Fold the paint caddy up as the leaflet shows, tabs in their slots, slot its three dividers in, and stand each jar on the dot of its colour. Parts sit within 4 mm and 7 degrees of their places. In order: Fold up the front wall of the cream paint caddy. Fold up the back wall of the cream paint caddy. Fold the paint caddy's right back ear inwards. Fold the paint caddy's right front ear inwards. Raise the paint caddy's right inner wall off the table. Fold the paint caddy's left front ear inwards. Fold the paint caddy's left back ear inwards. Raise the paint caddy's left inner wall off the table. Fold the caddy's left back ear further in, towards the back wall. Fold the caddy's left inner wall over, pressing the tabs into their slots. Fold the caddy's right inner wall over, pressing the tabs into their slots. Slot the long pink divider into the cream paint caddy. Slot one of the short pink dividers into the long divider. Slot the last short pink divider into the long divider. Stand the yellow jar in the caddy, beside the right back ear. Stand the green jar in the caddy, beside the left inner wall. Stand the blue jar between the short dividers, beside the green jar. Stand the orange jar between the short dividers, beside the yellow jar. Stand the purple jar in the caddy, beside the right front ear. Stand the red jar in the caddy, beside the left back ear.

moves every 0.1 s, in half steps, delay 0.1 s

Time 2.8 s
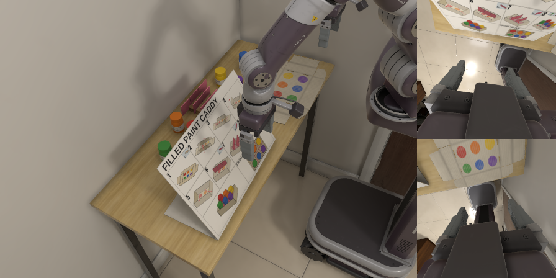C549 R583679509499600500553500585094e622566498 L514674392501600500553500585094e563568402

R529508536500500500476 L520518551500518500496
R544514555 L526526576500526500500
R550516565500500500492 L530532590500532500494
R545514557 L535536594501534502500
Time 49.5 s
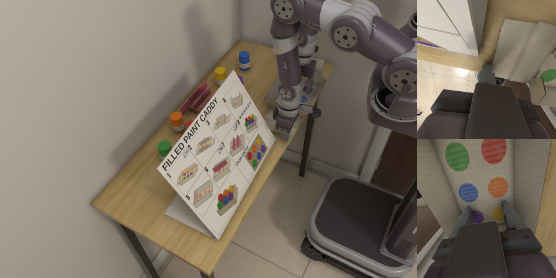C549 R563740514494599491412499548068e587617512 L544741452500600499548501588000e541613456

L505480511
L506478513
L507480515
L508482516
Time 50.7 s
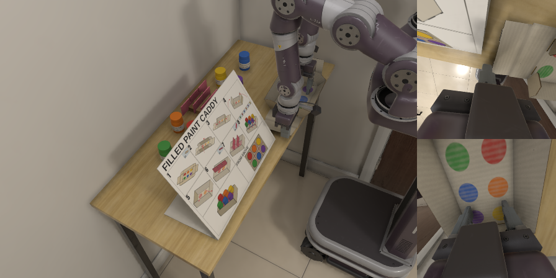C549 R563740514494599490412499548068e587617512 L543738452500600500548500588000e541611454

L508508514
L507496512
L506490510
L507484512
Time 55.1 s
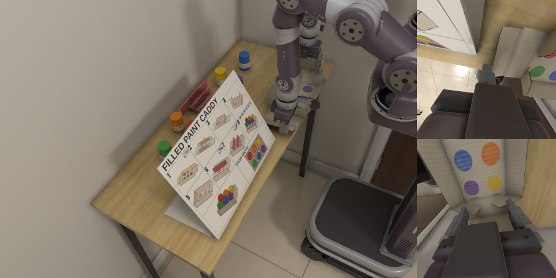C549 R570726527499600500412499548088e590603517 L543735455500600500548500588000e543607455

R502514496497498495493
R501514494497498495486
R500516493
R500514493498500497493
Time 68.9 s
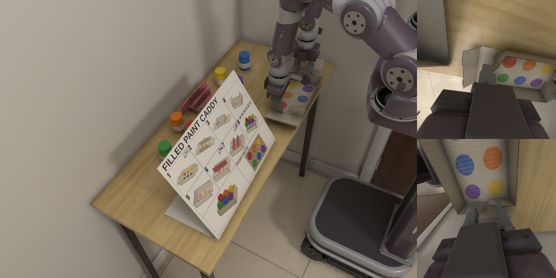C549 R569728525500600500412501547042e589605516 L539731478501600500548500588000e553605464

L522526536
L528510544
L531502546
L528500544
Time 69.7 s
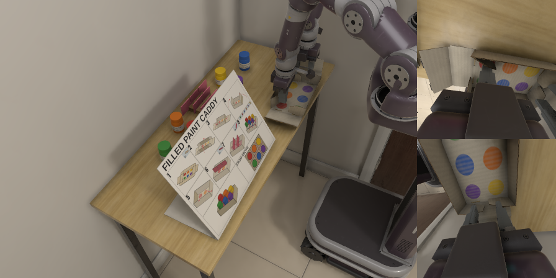C549 R569728525500600499412501547042e589605516 L546736494500600500548500588000e560613473

L487498513
L492498505
L500498500
L509490492
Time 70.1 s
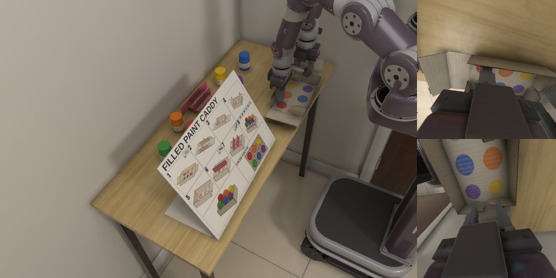C549 R569728525500600499412501547042e589605516 L544736496500600500548500588000e560614473

L518478484
L520460476
L515450464
L502458435
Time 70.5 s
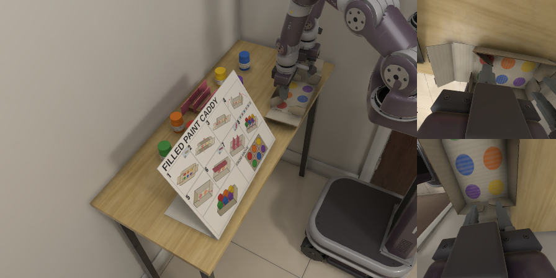C549 R569728525500600499412501547042e589605516 L547730492499600500548500588000e561608472

L490476409
L485490394
L486498391
L489508396
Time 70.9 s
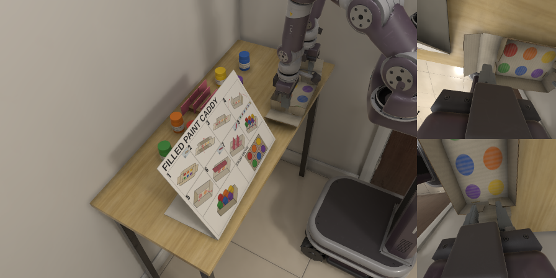C549 R569728525500600499412501547041e589606516 L546725473500600501548499588000e557599463

L489516408
L492528439
L496540472
L499542491
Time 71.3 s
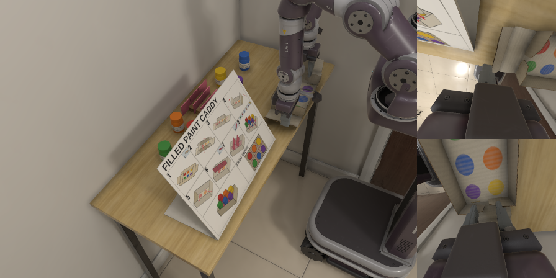C549 R569728525500600500412501547042e589606517 L544730456500600501548499588000e548601454

L501536502
L503522501
hold
hold
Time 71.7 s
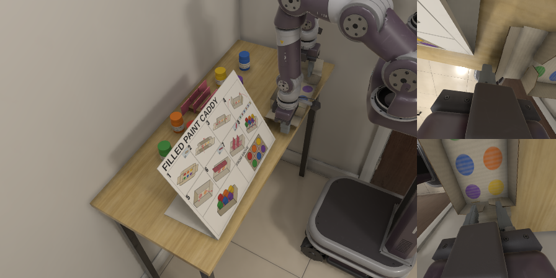C549 R569728525500600499412501547042e589605516 L544736456500600500548500588000e545609455

hold
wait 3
L504500510496498498500
L508498521493498493500
L513492525492500491500
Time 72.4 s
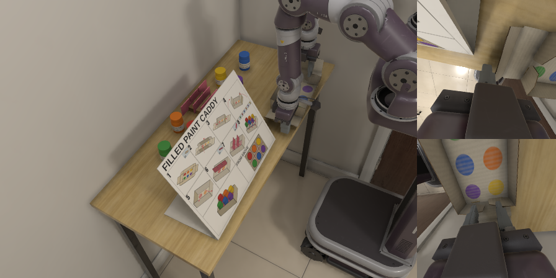C549 R569728525500600500412501547042e589606516 L544736457501600499547501588000e546609457

L511486521493500493500
L509482518495500496500
L511480517497500499500
L514476522
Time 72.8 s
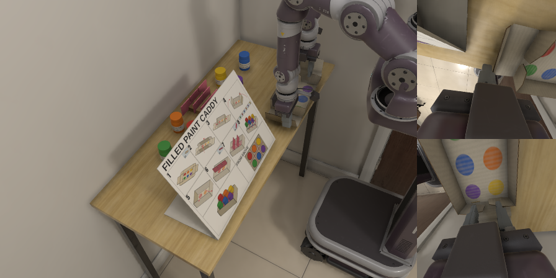C549 R569728525500600499412501547042e589606516 L546734461506600494547502588000e549607459

L517474527
L517476532
L519478531
L518480529498500501500
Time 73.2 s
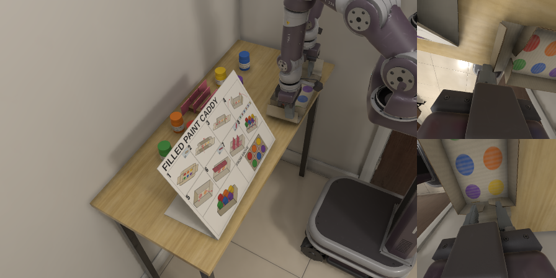C549 R569728525500600499412501547042e589606516 L549729467506600493547503588000e554603462

L514480527498500501513
L514484527
L514490527501500502518
L515494524503500501500
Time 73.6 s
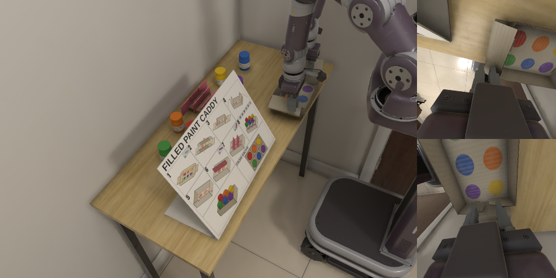C549 R569728525500600499412501547042e589606516 L553725474505600492547504588026e561599466

L514498522504500502513
L512504519504500502500
L510510515504500502511
L506514510504500502500
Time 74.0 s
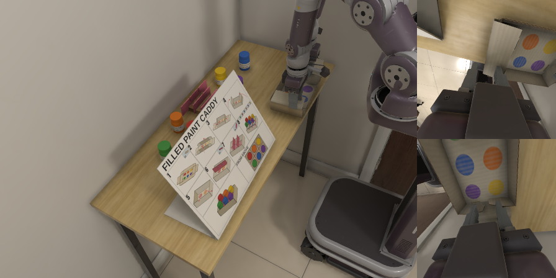C549 R569728525500600499412501547042e589606516 L555725478503600494547503588040e563599467

L505518508504500502500
L505520508504500502500
L504520507504500502495
L504520507504500502500
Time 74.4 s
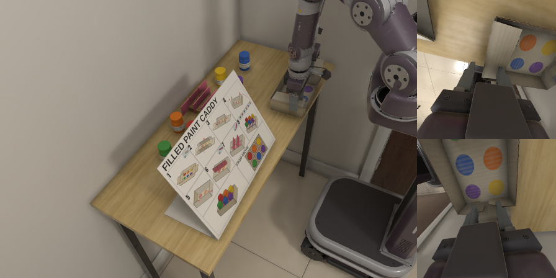C549 R569728525500600499412501547042e589606516 L556729480501600497547502588051e564603469

L505520504504500502484
L504518502
L501516502501502502473
L499512498
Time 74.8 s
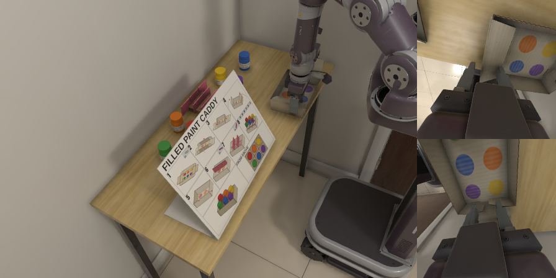C549 R569728525500600499412501547042e589606516 L557733481500600500547500588051e564606471

L500510496500500500482
L500506496
L500506496
hold
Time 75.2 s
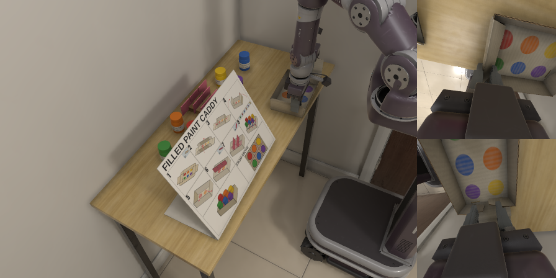C549 R569729525500600500412500547041e589606516 L557735481499600500547500588019e563608471

hold
Le495504510
hold
hold
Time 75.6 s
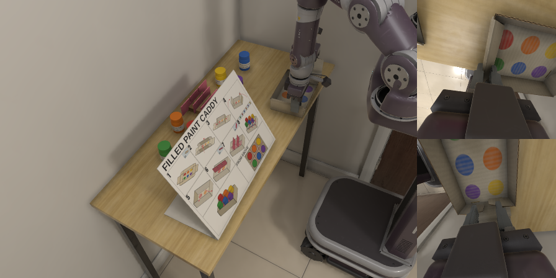C549 R569729525500600500412500547041e589606516 L557735481500600500547500588018e563608472

hold
hold
hold
hold
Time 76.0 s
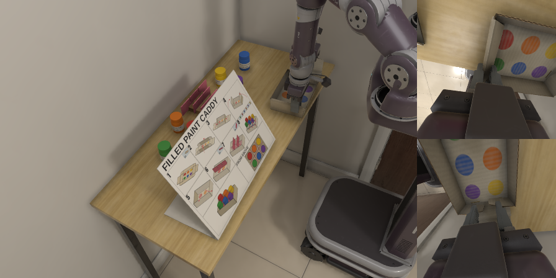C549 R569729525500600500412500547041e589606516 L557735481500600500547500588018e562608472

hold
hold
L499502498498500501491
L499500498498500501491
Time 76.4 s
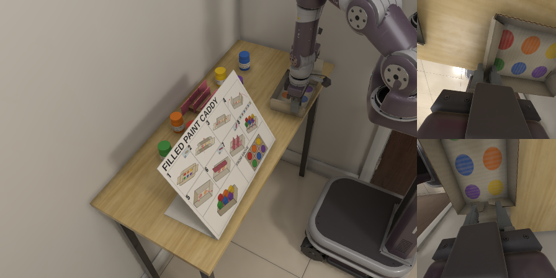C549 R569729525500600500412500547041e589606516 L557735481500600500547500588017e562608472

L500500500500500500493
L499498498500500500493
L499498498498500501494
L499498498497500499494
